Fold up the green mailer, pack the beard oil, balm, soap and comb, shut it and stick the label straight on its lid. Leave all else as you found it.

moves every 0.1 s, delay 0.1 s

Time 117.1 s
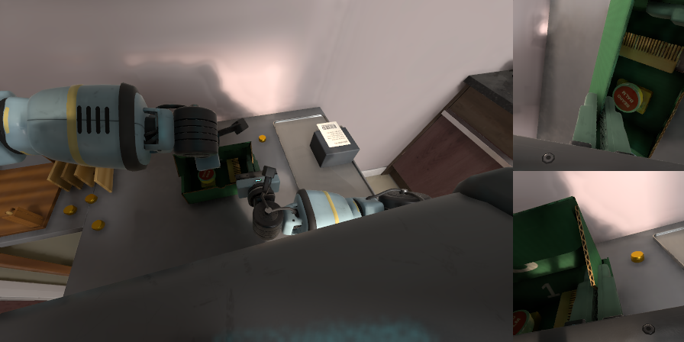C556 R495617341481513597598502519002e582606290 L469603335487582555518557419006e404537281 E486556

R500502500499500500519 L500500500499500500506
R501502499 L500501500496499498500
R501500496 L501503499493498497500
R505497479 L501505497497499499497
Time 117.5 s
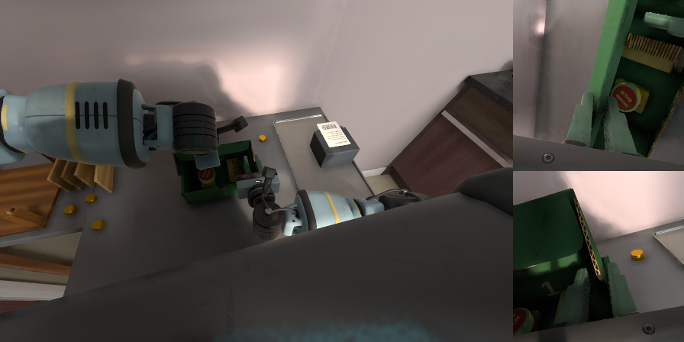C556 R496617341481514597598502519021e583606289 L469603335488585551520552417014e404537281 E486556

R509494461e507508488 L501507495503500501500
R513491454e509508486 L502510492507500502500
R517486458500500500504e512505487 L502512490509500503506
R528478470e523497491 L502515489510500503500
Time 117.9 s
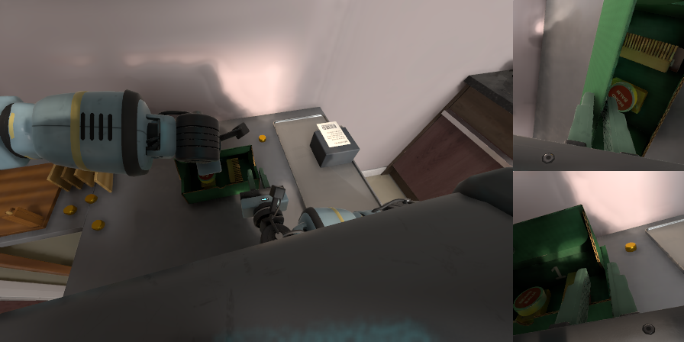C556 R500614325480514597598503519021e585608285 L470606332487581557518558421012e404538282 E486556

R538472484501500499500e535487496 L502517489511500503510
R536474498507495496500e544475502 L502518490510500503500
R526480508513488492500 L502518491509500502503
R518486514517483489500 L502518492507500501500
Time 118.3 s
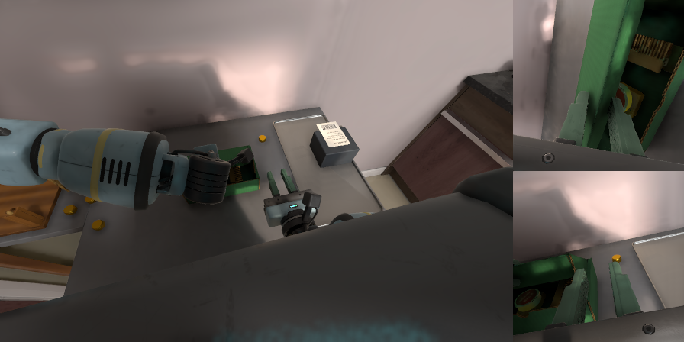C556 R514603319475509596597497525025e599603283 L471612328484571569516571431027e407543283 E486556

R513489515519481487500 L501515493503500501507
R512490517520481487500 L502510492490499498500
R511490518520480487500 L502505490478499494509e491491496
R510492519520480486500 L502503490471500492500
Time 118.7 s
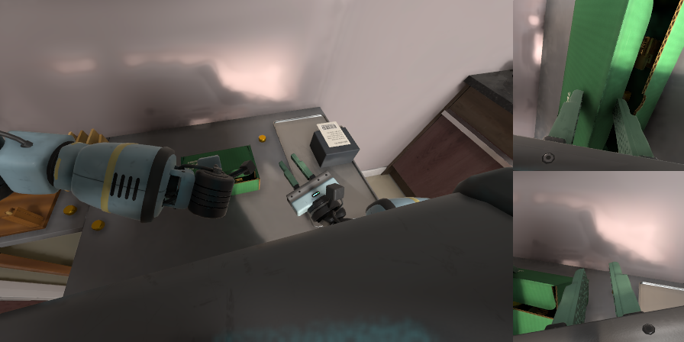C556 R520598326449490585583469546025e619584283 L472617324484575564517566427042e408547283 E486556

R510494519520480486500 L502503490469500492507
R510496519519480487500 L503504490470500491500
R511497519519480486500 L503505491471500491503
R510499518520480486500e503476508 L503508492474500493500
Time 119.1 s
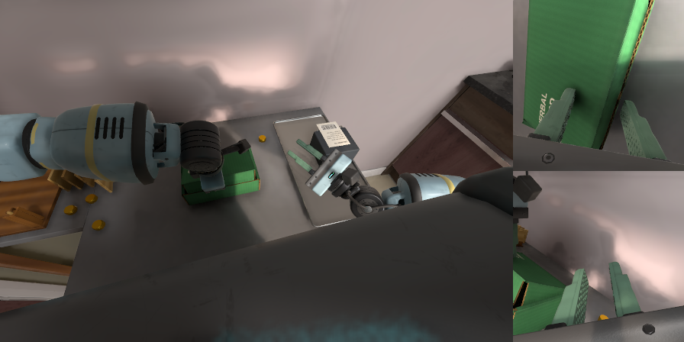C556 R524596334423481561558438553025e629569280 L473618320494596526522526406055e404545282 E486556

R510501519520480486500e497475516 L502510494478500494500
R510502519520480486500e493481517 L501512496484500496500
R510504518520479486500 L500512498489500497500
R509506517519480486500 L500511498493500499500
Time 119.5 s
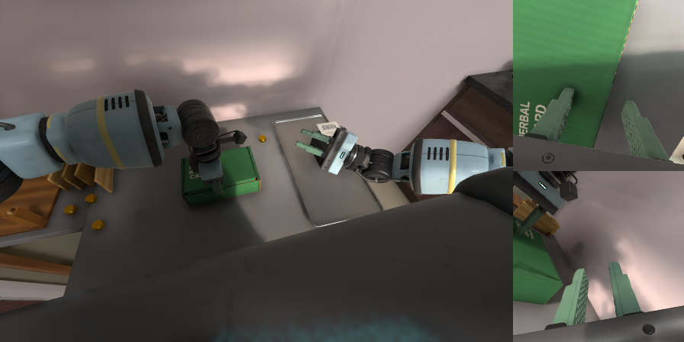C556 R530597343404488526523412541025e628559287 L473622318502600495523495403055e406550282 E486556

R509508517519480486500e481486527 L500510499
R509508518520480486500e475481532
R510508519520479486500e471483531 L500504499499500500500
R510508519520480486500e468485529
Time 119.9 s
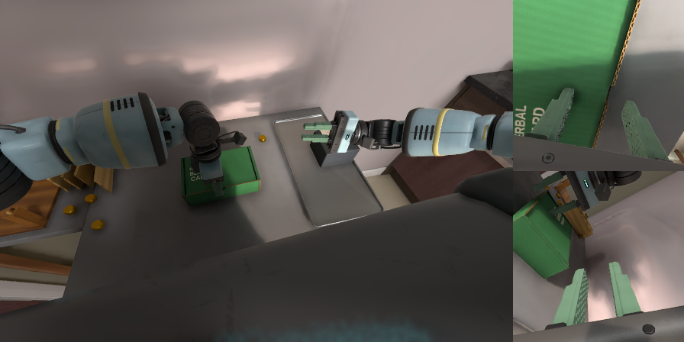C556 R534599350400503499497402519025e621553296 L473623318502600493523493403055e407551282 E486556

R509508518519482487500e466483528
R505505511511489492500e476488519
R502502504504496497500e491496507
hold
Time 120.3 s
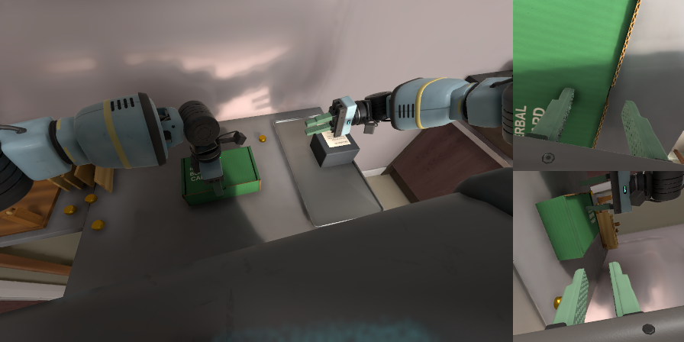C556 R537602356404521480480402496025e609547307 L474623318503600492523492403055e407552282 E486556

hold
L497483500504501502492
L493463501509500503484e488472496
L487455500511497503500
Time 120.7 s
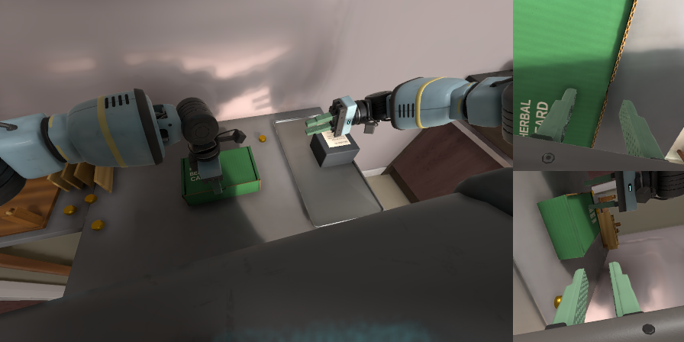C556 R537602356404521480480402495025e608547306 L473618318501600497523497403042e406550282 E486556

L481462496510493502494
L473476493507485500500
L466489491503476499495
L462498488501472498500
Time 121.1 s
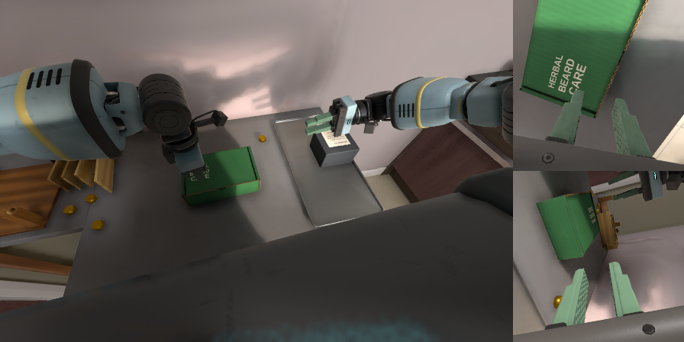C556 R537602356404521480480402495025e608547307 L461604316498599510545510411028e392539274 E486556

L461501486501472497494e468499474
L460503485501472497500e468499471
L459502485501472497495e469501469
L460502485501472497500e471503468
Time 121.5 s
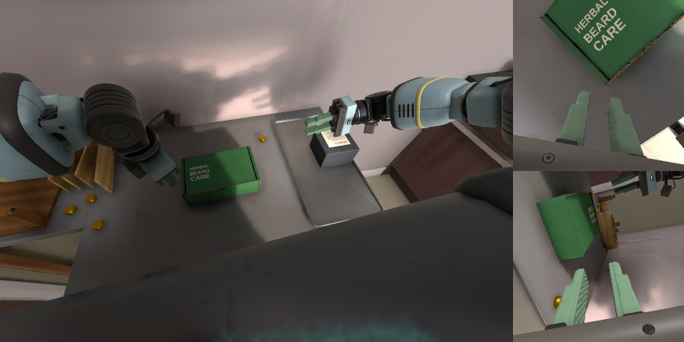C556 R537602356404521480480402495025e608547307 L443605310499599512578508438017e378539262 E486556

L460502486501472497494e474503467
L459501486501472497500e476502465
L459502485501472497497
L460502485501472498500
